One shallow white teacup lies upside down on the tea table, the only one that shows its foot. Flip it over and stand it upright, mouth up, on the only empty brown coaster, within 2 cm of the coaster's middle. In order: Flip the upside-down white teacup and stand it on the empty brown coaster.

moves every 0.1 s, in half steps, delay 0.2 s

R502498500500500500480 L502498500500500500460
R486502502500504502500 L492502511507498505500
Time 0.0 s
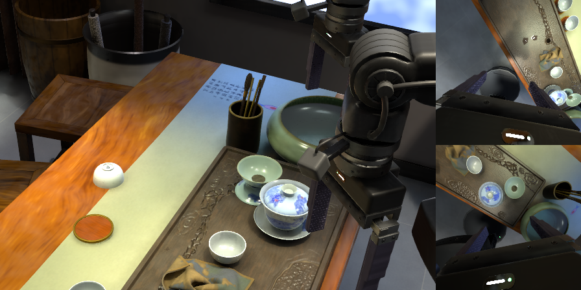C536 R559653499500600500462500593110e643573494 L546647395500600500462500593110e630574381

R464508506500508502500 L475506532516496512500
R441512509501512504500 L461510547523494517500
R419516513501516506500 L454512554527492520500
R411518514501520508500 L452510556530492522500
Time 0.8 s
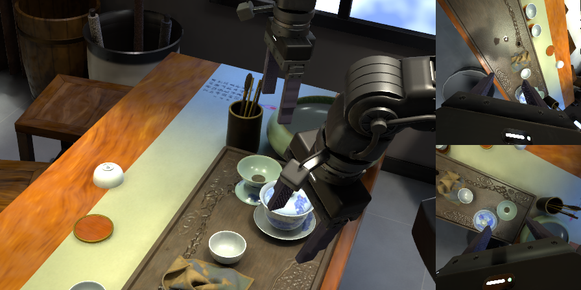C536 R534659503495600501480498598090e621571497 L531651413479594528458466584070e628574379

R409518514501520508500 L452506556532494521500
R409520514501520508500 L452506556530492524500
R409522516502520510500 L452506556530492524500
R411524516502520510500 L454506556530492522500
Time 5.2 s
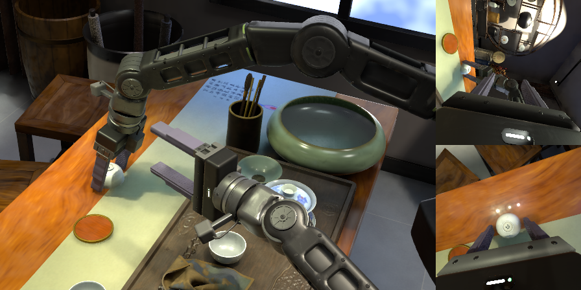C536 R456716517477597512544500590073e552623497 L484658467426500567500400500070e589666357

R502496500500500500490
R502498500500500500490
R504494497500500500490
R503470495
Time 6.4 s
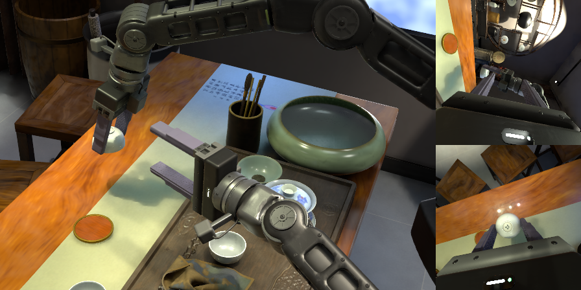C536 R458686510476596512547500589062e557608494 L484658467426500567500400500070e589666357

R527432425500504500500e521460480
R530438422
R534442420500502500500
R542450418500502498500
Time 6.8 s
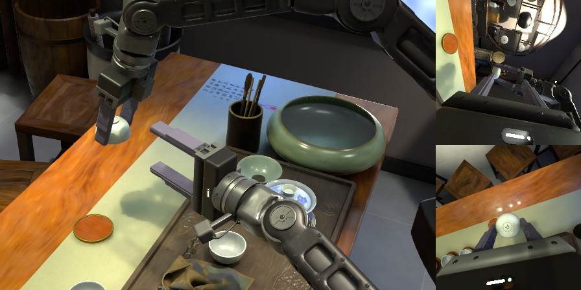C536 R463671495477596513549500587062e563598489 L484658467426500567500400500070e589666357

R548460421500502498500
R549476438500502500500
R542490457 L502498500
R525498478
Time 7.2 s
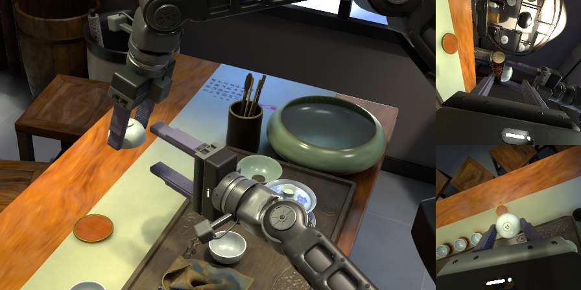C536 R472661477477597513550500587062e570589484 L484658467426500567500400500070e589666357

R509498493
hold
hold
hold
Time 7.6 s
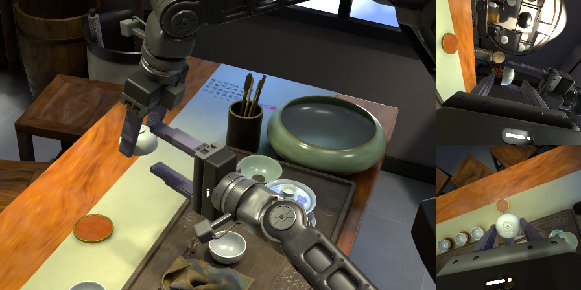C536 R476661473478597513551500586062e574586484 L483658467426501567500400500070e589666358

hold
L502496498
hold
hold
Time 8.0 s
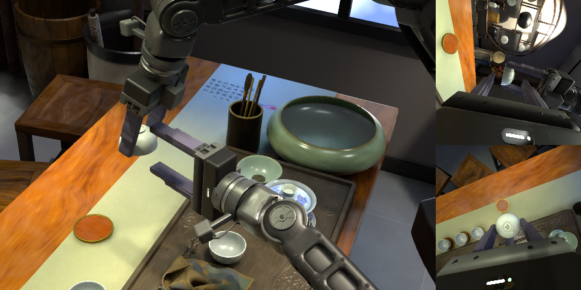C536 R476661473478597513551500586062e574586484 L483658467426500567500400500070e589665358

hold
L468498529
L436498559
L439498562
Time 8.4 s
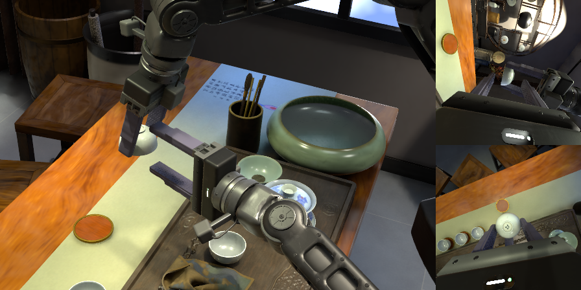C536 R476661473478597513551500586062e574586484 L482658467426500567500400500070e589665357

L455498546
L475496522
hold
hold
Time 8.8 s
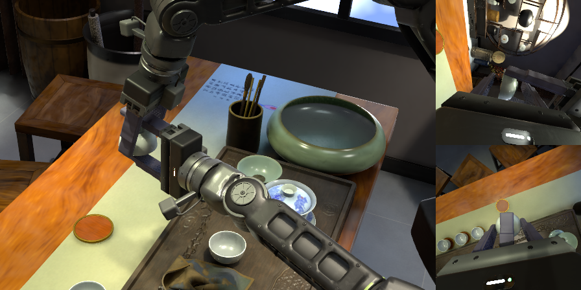C536 R476661473478597513550500586062e574586484 L470658480426501567500400500070e584659376

hold
L502498500500500502460
L502498500500500502460
L502498500500500500460
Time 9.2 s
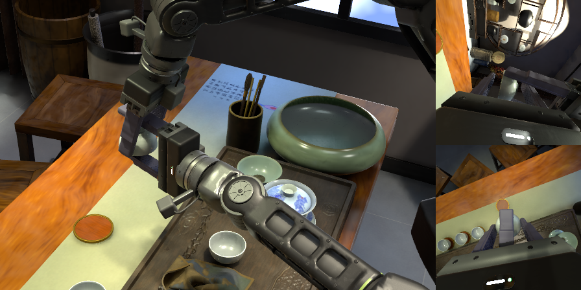C536 R476661473478597513551500586062e574586484 L469658480426500567500400500070e584659378

hold
hold
L504496499500500500460
L504496499500500500460
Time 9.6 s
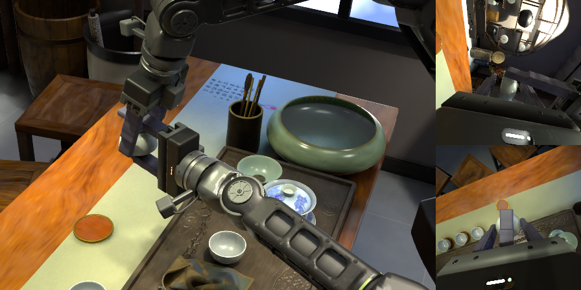C536 R476661473478597513551500586062e574586484 L469658480426500567500400500057e584659378

L504498497500500500460
L502498498500500500466
hold
hold
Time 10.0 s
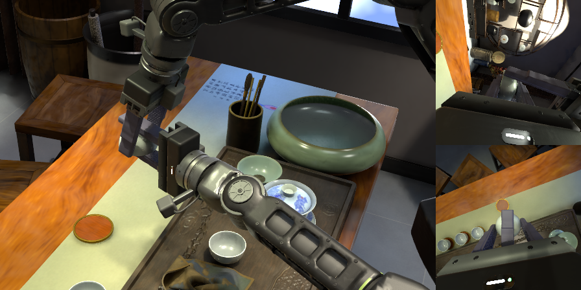C536 R476661473478597513551500586062e574586484 L469658480426500567500400500033e584659378

hold
R504498499500500500538
hold
hold
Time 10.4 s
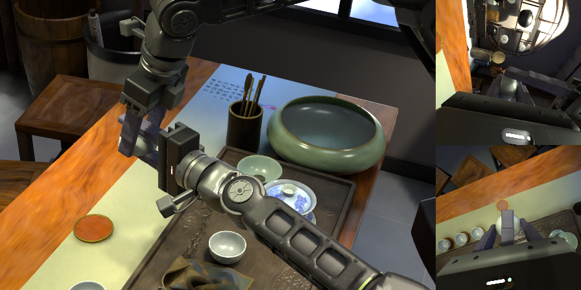C536 R476661473478597513551500586062e574586484 L469658480426500567500400501033e584659378

hold
L504496499
hold
hold
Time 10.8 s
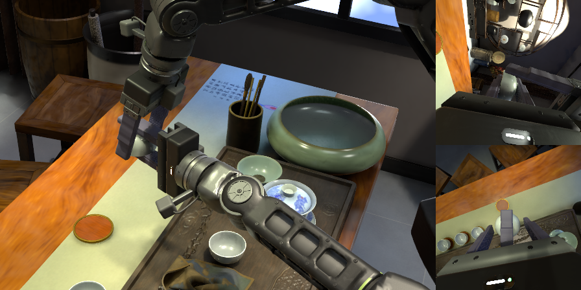C536 R476661473478597513551500586083e574586484 L469658480426501567500400500033e584659378

hold
R502496498 L504498499486500514500
R502492498 L504498499458500539500
R502490500 L502498500436500559500
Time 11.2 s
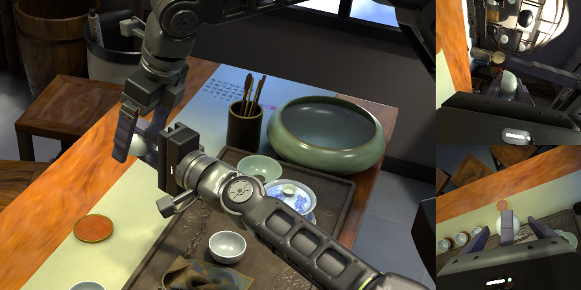C536 R476661473478597513551500586100e574586484 L469658480426500567501400502033e584659378

R500490500 L502496500426500569500
R500488500 L504498499422500571500
R500488500 L504498499422500571500
R500488500 L502496500422500571500
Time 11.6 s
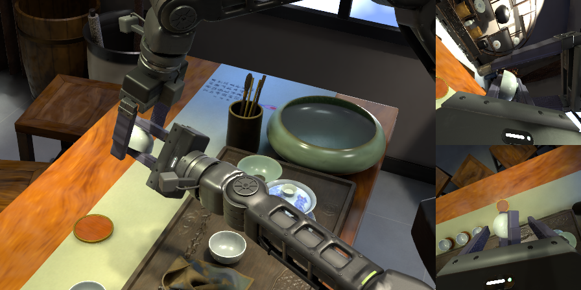C536 R476659474478597513551500586100e573586484 L469658480426500567543424548033e583657378

R502490500 L502498500422500571500
L504498499422500571500
R502496500 L504496497422500571500
L504498499422500571500e500480500
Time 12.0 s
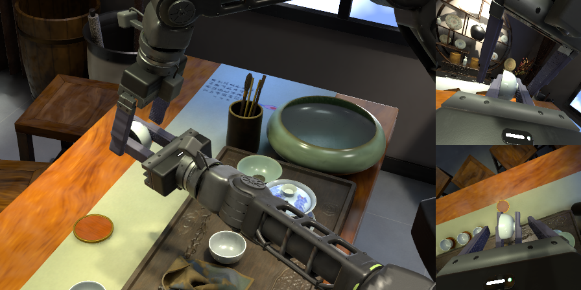C536 R475657474478597513550500586100e573586484 L469658480426500567567495574033e583654378

L502498498422500571500e497480505
L502498498422498571500e499474504
L502496500422498571500
L504496499426500567500
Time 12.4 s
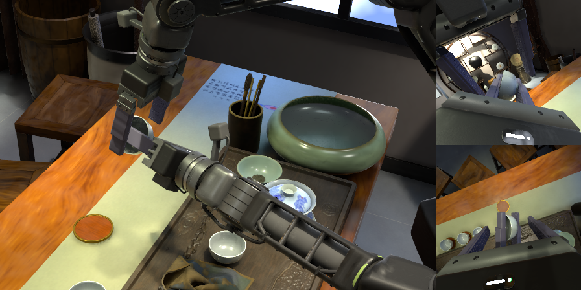C536 R475657474478597513551500586100e573586484 L469658480426500568548570553033e583650378

L504496497432500559500
L502496498452500544500
L502496500479500520500
hold
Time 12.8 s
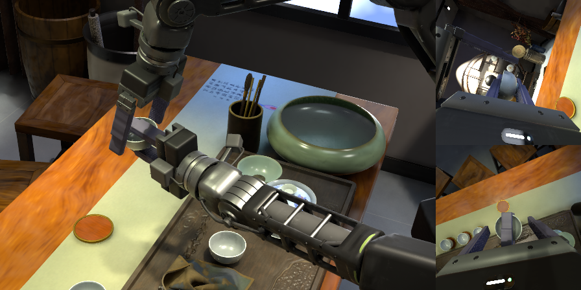C536 R475657474478597513551500586100e573586484 L469658480426500568504600505033e583640379

hold
hold
hold
R504498499500500500460
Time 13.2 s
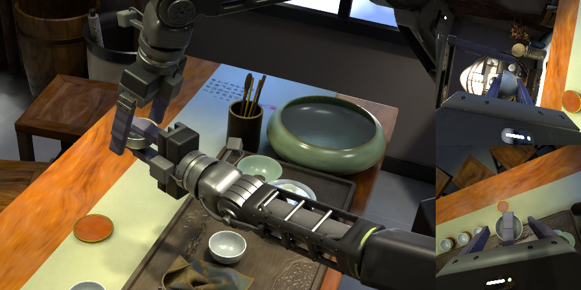C536 R475657474478597513551500586100e573586484 L469658480426500567500600499033e583638380

R504498499500500500460
R502496500500500500460
hold
hold
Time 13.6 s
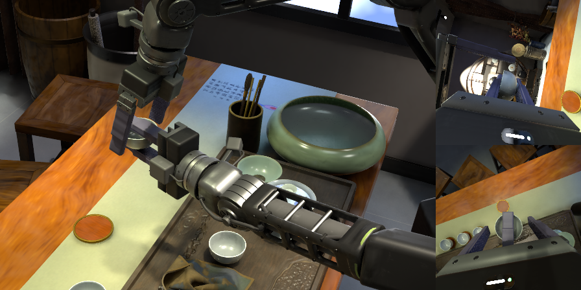C536 R475657474478597513551500586100e573586484 L469658480426500567500600500033e583638380

R504498499500500500460
R504498499500500500460
R502498498500500500460
R502498498500500500460
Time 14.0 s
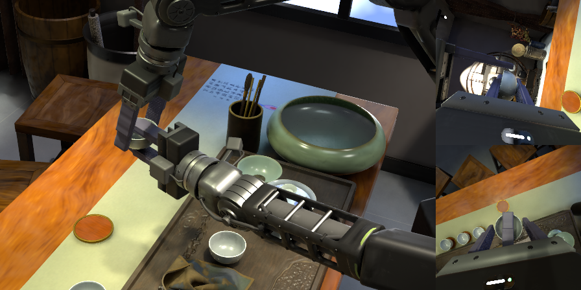C536 R475657474478597513550500586069e573586484 L469658480426500567500600500033e583638380

R502498498500500502490 L504498499
R502498500500500502490
R502498500500500500490
hold
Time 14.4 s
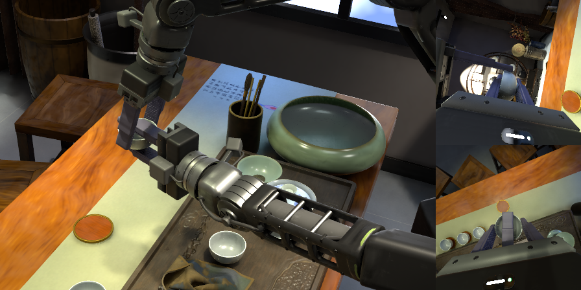C536 R475657474478597513550500586064e573586484 L469658480426500567500600500033e583638380

hold
hold
hold
hold
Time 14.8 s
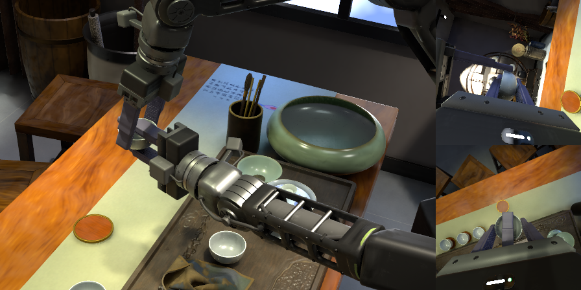C536 R475657474478597513551500586064e573586484 L469658480426501567501600500033e583638380

L504496499500500502535
hold
hold
hold
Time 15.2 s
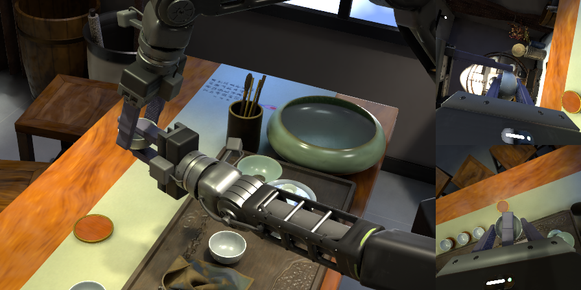C536 R475657474478597513551500586064e573586484 L469658480426500568500600500035e583639380

hold
hold
hold
hold
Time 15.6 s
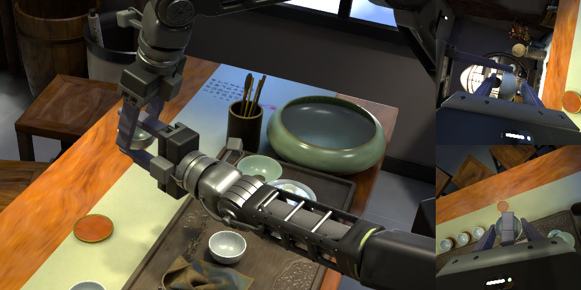C536 R475657474478597513550500586064e573586484 L469658480426500568500600500067e583639380

R497496505 L518498487
R484496517 L545496463
R468508525500498500500 L562496444
R452526528500494502500 L567500439e522456422
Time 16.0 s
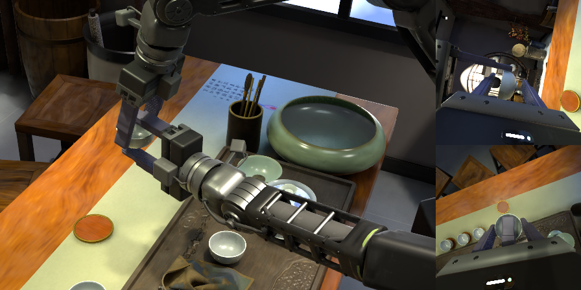C536 R474657475478597513550500586064e573587484 L472658478426500567500600500068e583637379

R445548523500488502500 L567500439e525464425
R447570510500482502500 L568498441e529464431
R453586497500478502500 L564498443e530470436
R460594490500478502500 L559498448e530478445
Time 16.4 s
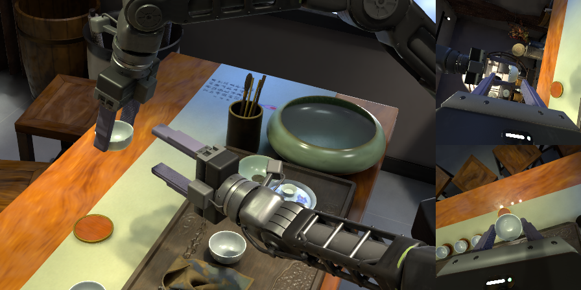C536 R463665480478597511545500589064e564595483 L486658464426500567500600500068e588626362

R468596489500478502500 L543496463e524486460
R478598489500478502500 L522498484e509496482
R487588492500482502500 Le501502496
R495572495500490502500 L502498500500500500500
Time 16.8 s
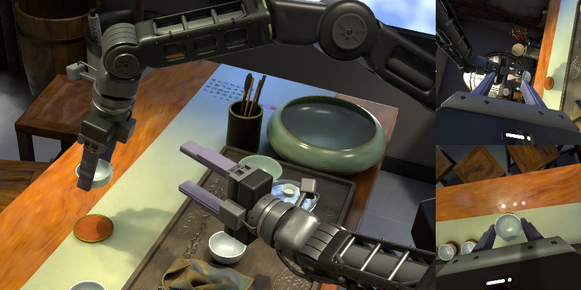C536 R455687479476597508529499596064e555607482 L496658455426500567500600500068e594620351

R501544496
R504514499
R504500499
hold
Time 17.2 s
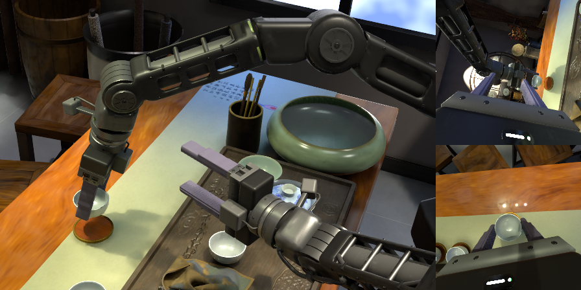C536 R453701478475597506523500597064e552613483 L496658455426500567500600500068e594619350

hold
R502520500
R502540500
R502540500
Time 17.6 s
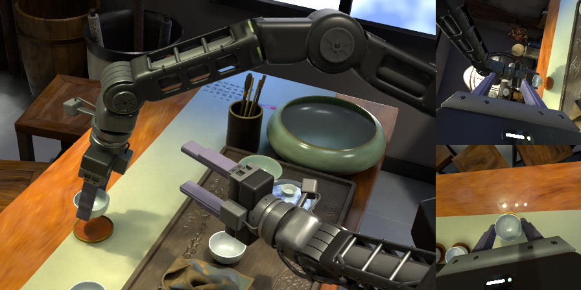C536 R453701478475597506523500597064e552613483 L496658455426500567500600500068e594619350

R500528500
R502518500
R502510500
hold
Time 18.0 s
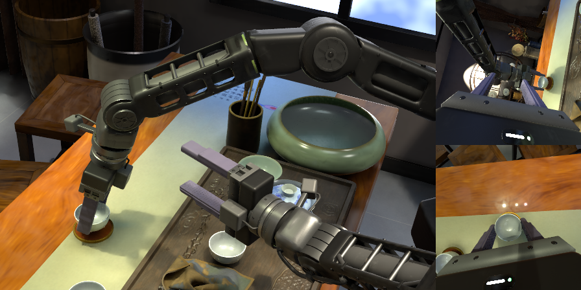C536 R453710478475597506523500597064e550617483 L496658455426500567500600500068e594619350

R504500497
hold
hold
R502498500500500500526
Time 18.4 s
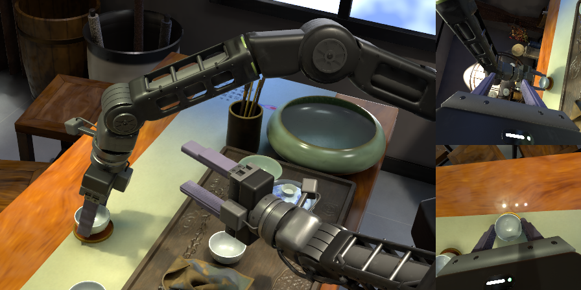C536 R453711478475597506523500597064e550618483 L496658455426500567500600500068e594619350

hold
hold
hold
hold
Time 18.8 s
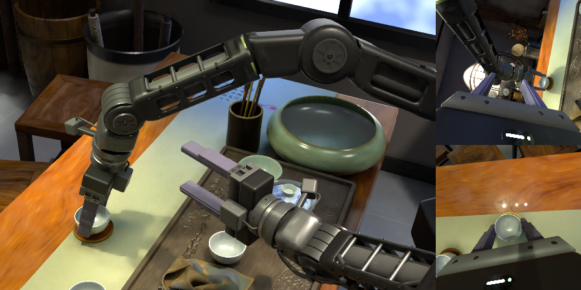C536 R453711478475597506523500597064e550618483 L496658455426500567500600500068e594619350

hold
hold
hold
R506482497
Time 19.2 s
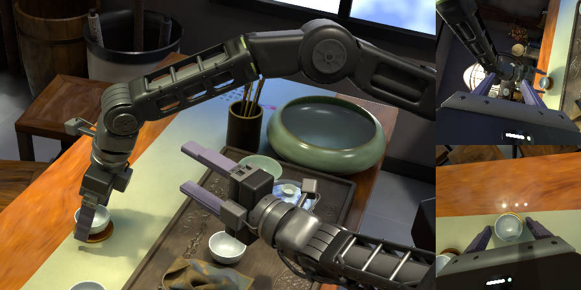C536 R453711478475597506523500597090e550618483 L496658455426500567500600500068e594619350

R508458497
R512430498
R514408498
R514406496
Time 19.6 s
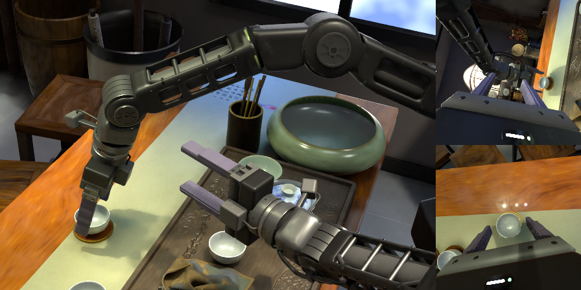C536 R454705478475597506523500597090e551615483 L496658455426500567500600500068e594619350

R514426496
R510452498
R506478499
R502494498
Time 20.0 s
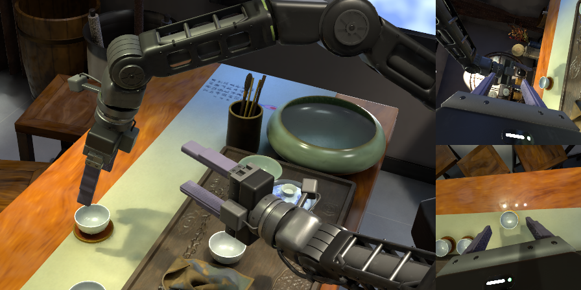C536 R456687478475597506523500597090e556606483 L496658455426500567500600500068e594619350

hold
hold
hold
hold
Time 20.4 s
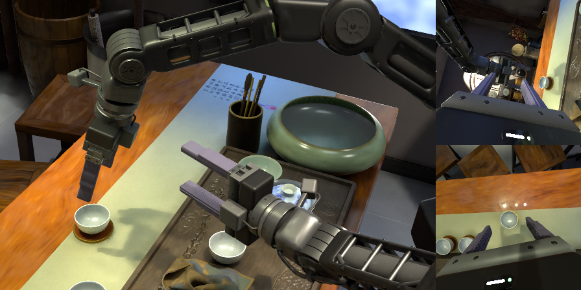C536 R456686478475597506523500597090e556605483 L496658455426500567500600500068e594619350

hold
hold
hold
hold
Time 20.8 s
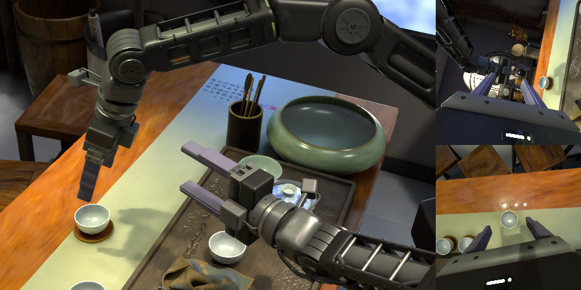C536 R456686478475597506523500597090e556605483 L496658455426500567500600500068e594619350

hold
hold
hold
hold
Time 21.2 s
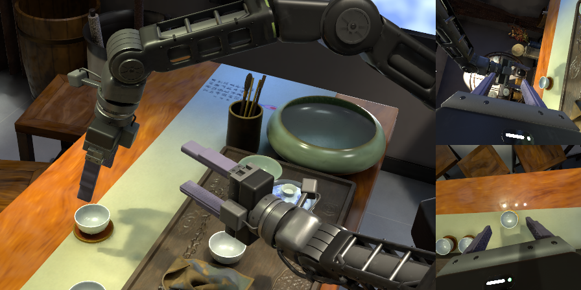C536 R456686478475597506523500597090e556605483 L496658455426500567500600500068e594619350

hold
hold
hold
hold
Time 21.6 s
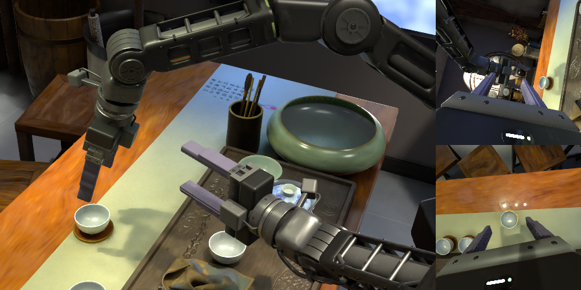C536 R456686478475597506523500597090e556605483 L496658455426500567500600500068e594619350

done
